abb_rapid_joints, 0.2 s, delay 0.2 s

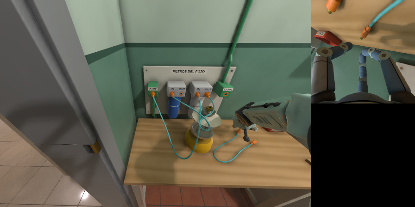R joints 21 11 103 -46 18 -24, 568 -277 69, 49 -49 -72, 71 71 1, 18, tips 0 -36 147, 4 3 145, -10 4 147. Torso joints 21. Base. Camera 111 213 523, 82 3 -57, 4 -100 0
MoveAbsJ [20.8,10.5,103.3,-45.7,18.2,-23.6], vmax, fine, tool0;
g_MoveTo 18.3;
Set_thumb [0.0,-35.7,146.6];
Set_index [4.4,2.7,144.5];
Set_middle [-9.6,4.4,146.8];
Set_torso [21.2];
Set_base [0.0,0.0,0.0];

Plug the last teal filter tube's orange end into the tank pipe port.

MoveAbsJ [19.7,14.7,105.5,-66.4,16.0,0.1], vmax, fine, tool0;
g_MoveTo 16.9;
Set_thumb [0.0,-35.6,146.2];
Set_index [3.6,2.4,144.0];
Set_middle [-8.2,4.4,146.4];
Set_base [0.1,0.1,0.0];
